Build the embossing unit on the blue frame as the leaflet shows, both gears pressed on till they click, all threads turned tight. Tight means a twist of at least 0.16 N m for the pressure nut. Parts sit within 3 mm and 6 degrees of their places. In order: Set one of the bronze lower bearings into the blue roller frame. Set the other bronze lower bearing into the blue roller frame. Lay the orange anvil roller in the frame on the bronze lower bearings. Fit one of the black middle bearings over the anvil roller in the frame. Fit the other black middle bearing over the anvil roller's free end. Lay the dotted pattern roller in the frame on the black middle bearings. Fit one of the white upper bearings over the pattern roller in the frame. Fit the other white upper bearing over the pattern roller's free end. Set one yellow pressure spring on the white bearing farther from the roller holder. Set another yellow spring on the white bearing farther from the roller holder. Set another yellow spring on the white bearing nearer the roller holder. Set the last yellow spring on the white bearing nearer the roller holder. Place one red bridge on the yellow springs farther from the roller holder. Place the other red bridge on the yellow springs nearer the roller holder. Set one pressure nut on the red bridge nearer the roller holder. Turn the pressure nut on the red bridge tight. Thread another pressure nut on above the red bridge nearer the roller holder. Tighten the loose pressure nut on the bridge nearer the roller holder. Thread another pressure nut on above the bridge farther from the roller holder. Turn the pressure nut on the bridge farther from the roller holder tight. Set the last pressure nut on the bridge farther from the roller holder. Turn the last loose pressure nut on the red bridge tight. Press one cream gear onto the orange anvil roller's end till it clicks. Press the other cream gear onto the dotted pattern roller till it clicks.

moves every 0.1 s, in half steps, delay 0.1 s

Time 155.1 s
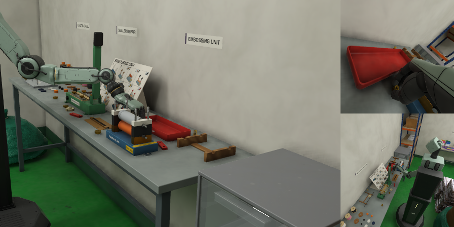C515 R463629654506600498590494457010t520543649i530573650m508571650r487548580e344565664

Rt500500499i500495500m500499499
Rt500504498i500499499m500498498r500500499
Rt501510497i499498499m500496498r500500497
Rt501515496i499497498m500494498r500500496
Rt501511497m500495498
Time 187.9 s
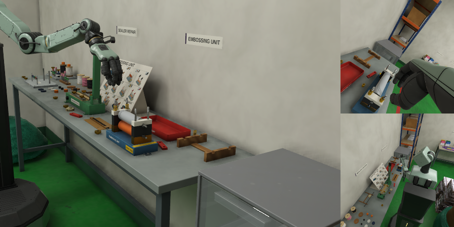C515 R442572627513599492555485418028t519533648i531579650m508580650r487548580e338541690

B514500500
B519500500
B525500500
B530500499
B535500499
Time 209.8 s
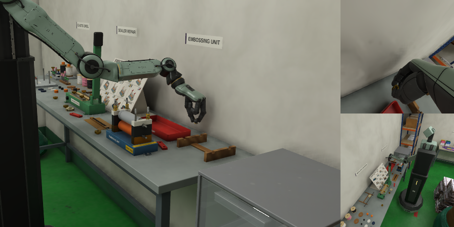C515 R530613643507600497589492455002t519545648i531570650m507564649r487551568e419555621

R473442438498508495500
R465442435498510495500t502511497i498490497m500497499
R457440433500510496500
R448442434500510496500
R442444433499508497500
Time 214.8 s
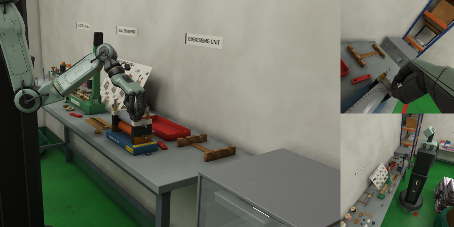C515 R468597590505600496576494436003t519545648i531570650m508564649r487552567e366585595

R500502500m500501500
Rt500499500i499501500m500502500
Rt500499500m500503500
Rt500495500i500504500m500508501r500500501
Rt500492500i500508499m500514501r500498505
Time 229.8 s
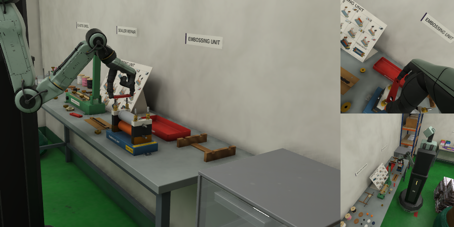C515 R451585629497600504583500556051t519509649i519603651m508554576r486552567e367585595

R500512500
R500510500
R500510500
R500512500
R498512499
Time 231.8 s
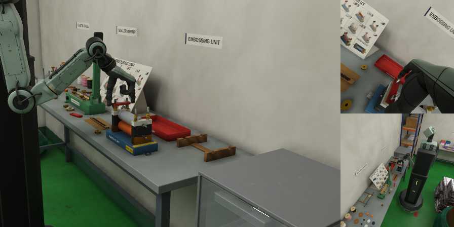C515 R450593629497600504583500556063t519501649i519612651m508552582r486550572e361586593

Rm499500505
Ri500501499m500501504r500500503
Rt500500499r500500502
hold
R500496500
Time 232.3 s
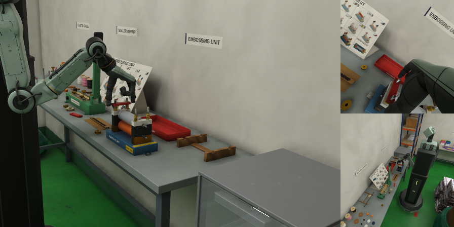C515 R450593629497600504583500556065t519499649i519613650m508553589r487548579e361586593

R501476494
R499454482
R496446459501500498500
R492448438500500496500
R488462418498498495500
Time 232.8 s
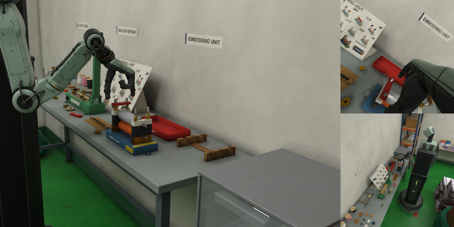C515 R450583623499600505583498556065t519499648i519613650m508553589r487548580e365585593

R486482408495496496500
R491506406492494499500
R499526408488494501500
R501540409489492504500
R498548410489490504500
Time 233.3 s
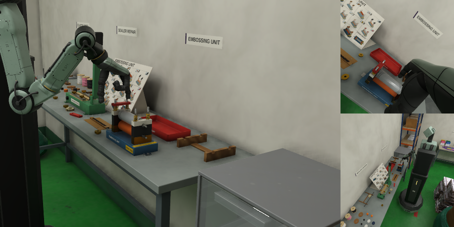C515 R448583598501600499580499560065t519499648i519613650m508553589r487548580e365585589

R494550410489490504500
R489550410492490503500
R483550409495490502500
R479550410495488502500
R473550414496488500500
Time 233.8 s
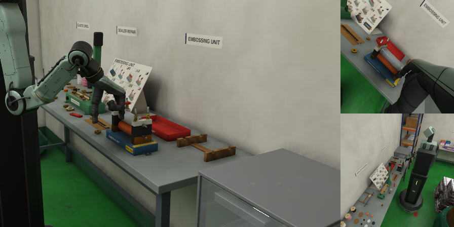C515 R445597572499600493573505568065t519499648i519613650m508553589r487548580e363585586

R467548416496490498500
R460550417497490497500
R457550420498490495500
R451550422499492493500
R449550427501492494500
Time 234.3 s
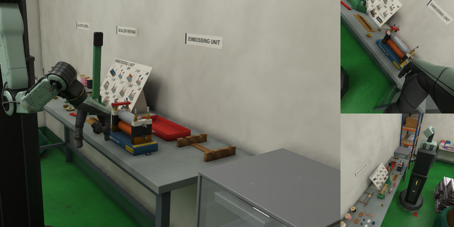C515 R435611549504600493566503575065t519499648i519613650m508553589r487548580e361585583

R452542440501492494500
R461532454499494493500
R477518477
R493506495
hold
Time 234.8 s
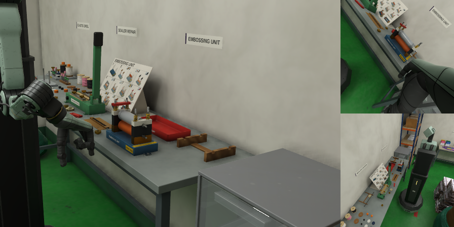C515 R425619537511599494562498578065t519499648i519613650m508553589r487548580e358585582

hold
R500500500500500500500
B500500507
B500500520
R501500503 B500500534
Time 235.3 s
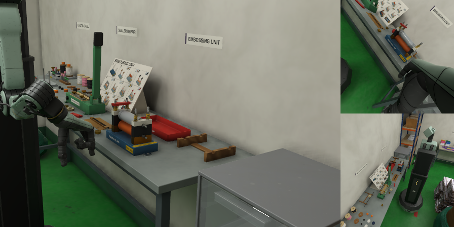C515 R426619538510599494561498579065t519499648i519613650m508553589r487548580e358585582

B500500544
B500500552
R502500501 B500500556
B500500556
B500500552
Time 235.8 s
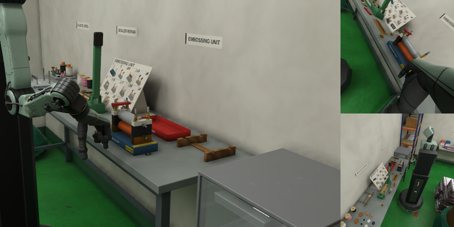C515 R438619556511599496545499589065t519499648i519613650m508553589r487548580e362585585

B500500545
B500500534
B500500522
R499500499 B499500509
R498500496 B494500501
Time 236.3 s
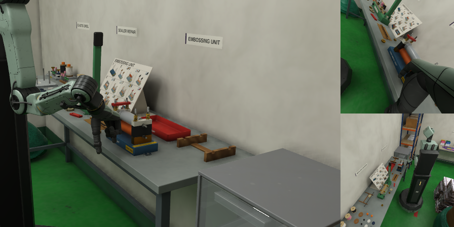C515 R444619570512599497533499594065t519499648i519613650m508553589r487548580e366585589

B483500499
B471500499
R495496506 B460500500
B452500500
B447500500
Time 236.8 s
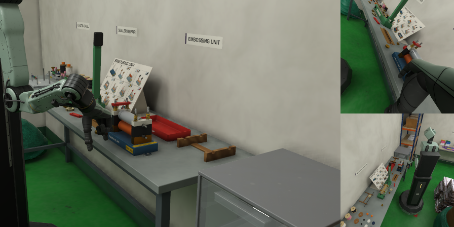C515 R433619578512599498533499594065t519499648i519613650m508553589r487548580e356585596

B446500500
B447500500
B450500500
B456500500
B466500500
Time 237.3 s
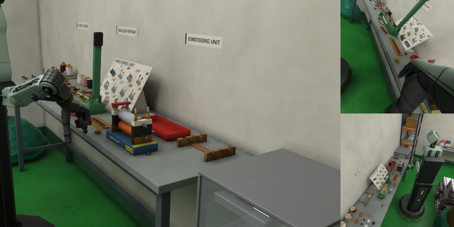C515 R409619595512599497533499594065t519499648i519613650m508553589r487548580e333585614

B477500500
B489500500
B498500496
B501500485
B500500471
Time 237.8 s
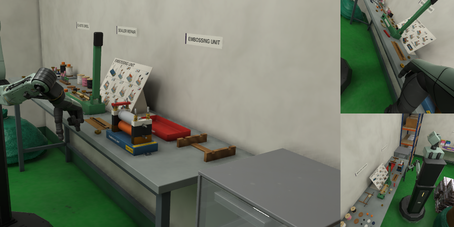C515 R402619599512599497534499594065t519499648i519613650m508553589r487548580e324585620

B500500458
R496498499 B500500450
B500500446
B500500444
B500500447
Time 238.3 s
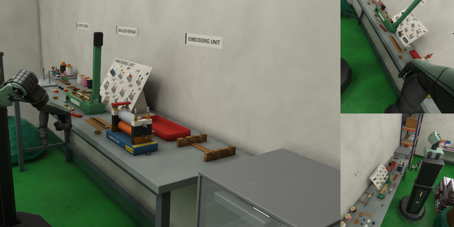C515 R393619581511599495550499587065t519499648i519613650m508553589r487548580e321585616

B500500454
B500500463
B500500475
R502500501 B500500488
hold
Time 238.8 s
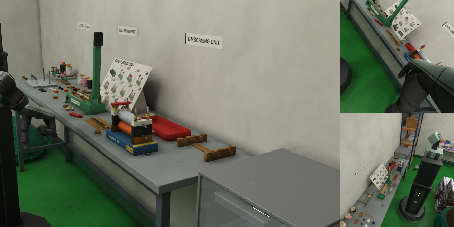C515 R384619568510599494562498579065t519499648i519613650m508553589r487548580e317585613

hold
hold
hold
R519500522500490500500i500499500
R540500544500482500500
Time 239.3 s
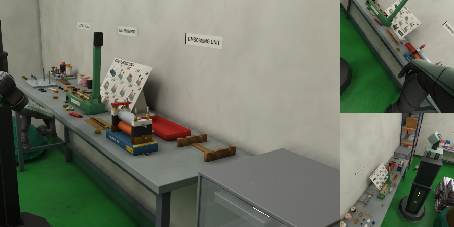C515 R385619569510599494561499579065t519499648i519613650m508553589r487548580e317585613

R553500563500474500500
R559500579500470500500
R557500587501468498500
R551500591501468498500
R546500593503468499500
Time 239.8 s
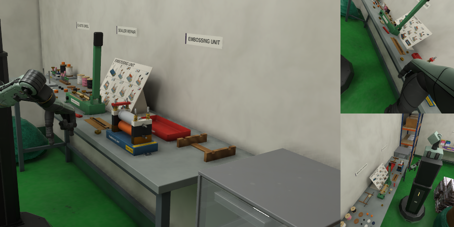C515 R399620589511599496537499593065t519499648i519613650m508553589r487548580e321585613

R543500596503468499500
R537500600501468498500
R529500603501468498500
R521500604503468499500
R517500604503468499500
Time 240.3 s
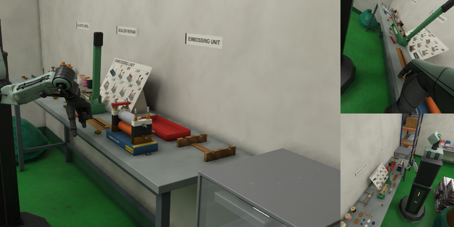C515 R409620617512599499507500600065t519499648i519613650m508553589r487548580e327584616

R510500605503470499500
R505498605503470499500
R497498604503470499500
R490500605503470499500
R484500605503470499500
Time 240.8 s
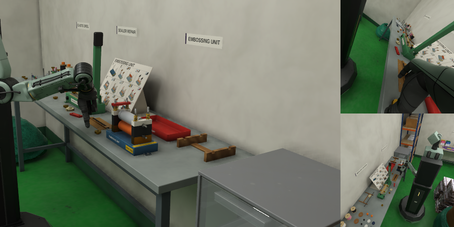C515 R410620647511599503478500598065t519499648i519613650m508553589r487548580e332584621

R480498603503470499500
R475498600503472499500
R468500600502472501500
R462500599502470501500
R457498597502470501500
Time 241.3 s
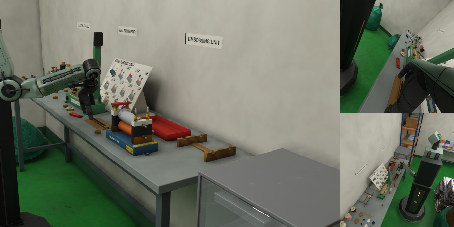C515 R403620675510599506452500587065t519499648i519613650m508553589r487548580e335583628

R452498592504472502500
R447498590504472502500
R441498588502472501500
R439498582503474499500
R445498570503478499500
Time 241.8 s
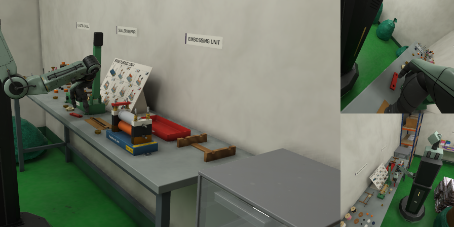C515 R388619700508599509429499571065t519499648i519613650m508553589r487548580e336582636

R455498552502482501500
R474500528
hold
R501500498502500501500
hold
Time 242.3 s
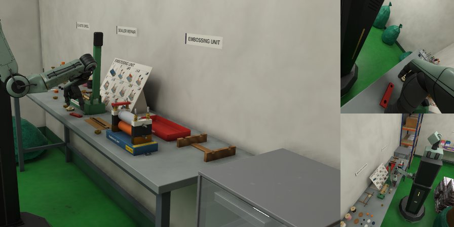C515 R380619710507599510422499563065t519499648i519613650m508553589r487548580e335582640

R500500500
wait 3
Rt500505500i500495500
Rt500509500i500491500
Rt500511500i500489500
Rt500506500i500493500
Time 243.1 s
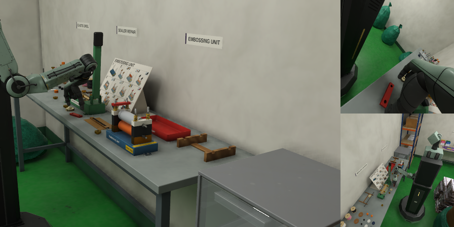C515 R380619710507599511422499563058t519503648i519608650m508553589r487548580e335582640

Rt500505500i500494500
Rt500505500
Rt500502500
Rt500506500i500494500m500500499r500500499
Rt500500501i500499500m500499500r500501500
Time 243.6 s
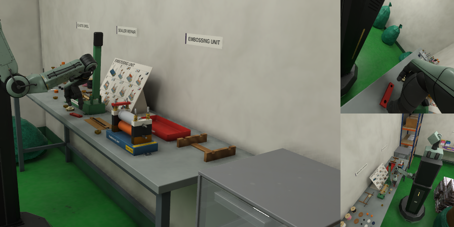C515 R380619710507599511422499563044t519513648i519598650m508553589r487548580e335582640

Rt500501500r500500501
Rm500500501r500500501
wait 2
Rt500497500i500504500
Rt500494500i500507500
Rt500491500i500510500
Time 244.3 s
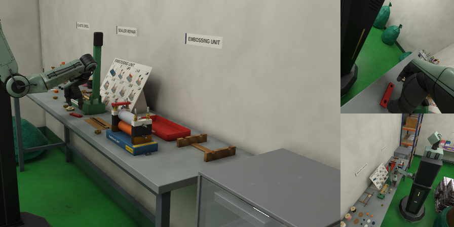C515 R380619710507599511422499563043t519514648i519598650m508553590r487548580e335582640

Rt500489500i500511500
Rt500490500i500509500
Rt500494500
hold
hold
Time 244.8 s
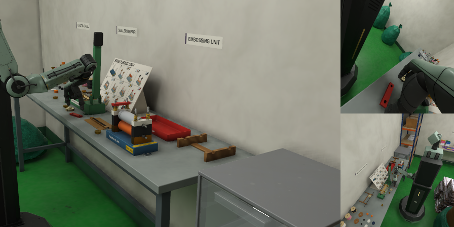C515 R380619710507599511422499563064t519500648i519613650m508553590r487548580e335582640

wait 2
R502514501
R504530502
R503538503500498500500
R503538503
R503536503500500500500
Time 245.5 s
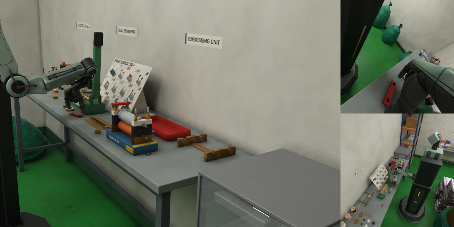C515 R381625710507599510422499563064t519499648i519613650m508553590r487548580e335582640

R501532503
R499518502
R500508500
Rt500506500i500495500
Rt500507500i500494500
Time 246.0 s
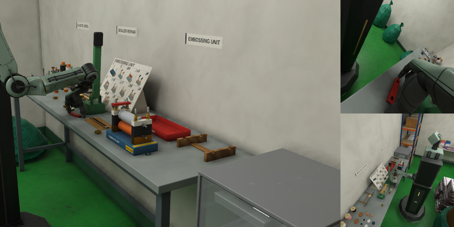C515 R381631711507599510422500563065t519499648i519613650m508553590r487548580e335582640

Ri500493500
Rt500508501i500493501
Rt500508501i500492501
Rt500508501
Ri501495500
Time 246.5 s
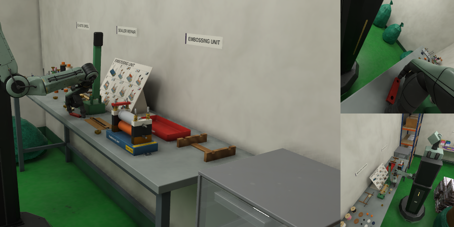C515 R381630711507599510422499563060t519501648i519608650m508553590r487548580e335582640

Ri501495500
Ri501495500
Ri500494500
R498508499t500502500
Ri501494500
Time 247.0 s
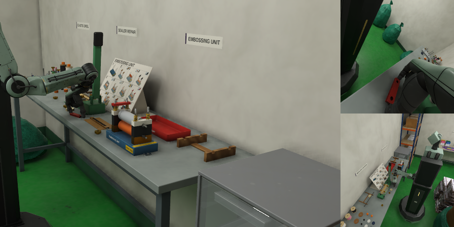C515 R381630711507599510422499563057t519502648i519604650m508553590r487548580e335582640

Ri501494500
hold
Ri501494501
Ri501494501
hold
R501508498i501495500
Ri501496500
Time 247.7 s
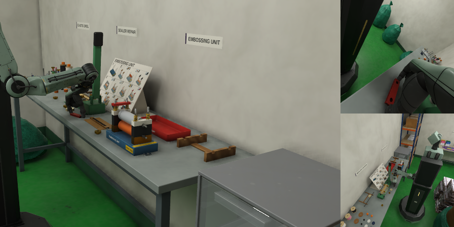C515 R381630711507599511422499563056t519501648i519601650m508553590r487548580e335582640

hold
Ri501495500
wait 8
Rt501506501i501497500r500500499
Rt501511501i501492500m500500497r500500497
Rt501515501i502488500m500499496r500500496
R498508499t501515501
Ri501488499m500500496r500500496
Rt501514500m500500496
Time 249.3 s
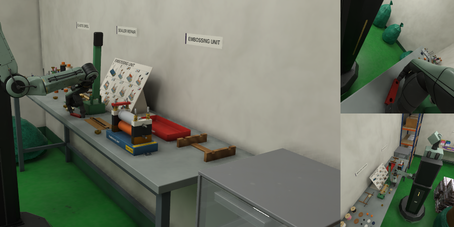C515 R381630711507599510422499563052t519504649i519599650m508552586r487548576e335582640

Rm500500496r500500497
Rm500500496r500501497
R500496500
R500476500t502515500i502488499m500500496r500501497
R509450495500504500500
